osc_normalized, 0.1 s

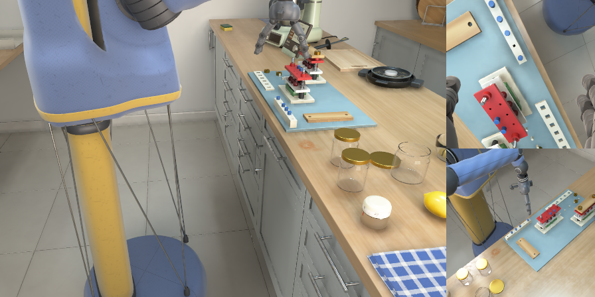R 590 -80 1149, 0 -1 -100, -67 74 -1, 152, tips 0 -92 177, 15 90 178, -15 90 178. Base. Camera -206 -1273 1518, 37 79 -48, 91 -42 0

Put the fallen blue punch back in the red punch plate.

[0.001, 0.000, -0.013, 0.003, 0.001, 0.028, -0.82, 0.000, 0.022, -0.001, 0.000, -0.017, -0.001, 0.000, -0.020, -0.001, 0.000, 0.000, 0.000]
